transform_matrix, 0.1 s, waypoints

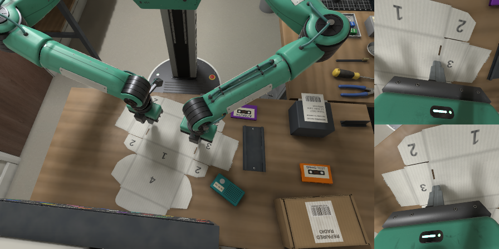R 552 -28 36, 1 0 -100, 30 95 0, 0. L 610 160 34, 0 0 -100, 30 96 0, 0. Base. Camera 857 179 752, -38 -9 -92, -10 99 -5
right matrix: -0.954 0.300 0.007 0.552 0.300 0.954 -0.004 -0.028 -0.008 -0.002 -1.000 0.036; gripper: 0.000
left matrix: -0.955 0.295 0.000 0.610 0.295 0.955 0.003 0.160 0.001 0.003 -1.000 0.034; gripper: 0.000
base: 0.000 0.000 0.000

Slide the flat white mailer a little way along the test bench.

right matrix: -0.954 0.300 0.007 0.552 0.300 0.954 -0.004 -0.028 -0.008 -0.001 -1.000 0.016
left matrix: -0.957 0.289 0.005 0.613 0.289 0.957 0.004 0.158 -0.004 0.005 -1.000 0.016
